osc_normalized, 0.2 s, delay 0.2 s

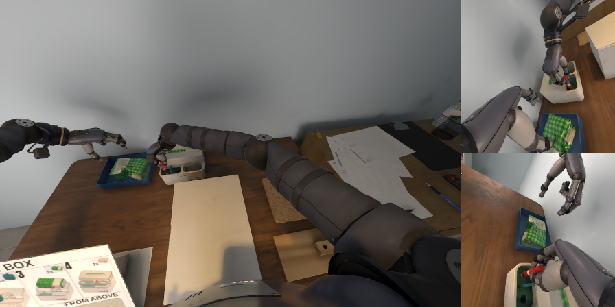R 591 205 138, 0 0 -100, 51 86 0, 7, tips 16 35 125, 24 57 126, 6 57 125, -10 41 59, -21 41 53. L 621 376 219, 9 -15 -98, -47 86 -18, 76, tips 15 -1 124, 23 -92 126, 6 -92 125, -10 -40 66, -22 -39 59. Base. Head -11 49. Camera 127 -14 680, 65 -12 -75, -19 -98 0

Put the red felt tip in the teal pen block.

[0.001, 0.000, -0.007, 0.000, 0.000, 0.000, 0.91, 0.000, -0.034, 0.013, 0.008, 0.019, 0.007, 0.001, 0.022, 0.010, 0.000, 0.000, 0.000, 0.000, 0.000, 0.000, 0.000, 0.000, 0.000, 0.000, 0.000, 0.000, -0.58, 0.000, 0.000, 0.000, 0.000, 0.000, 0.000, 0.000, 0.000, 0.000, 0.000, 0.000, 0.000, 0.000, 0.000, 0.000, 0.000, 0.000, 0.000, 0.000, 0.000]
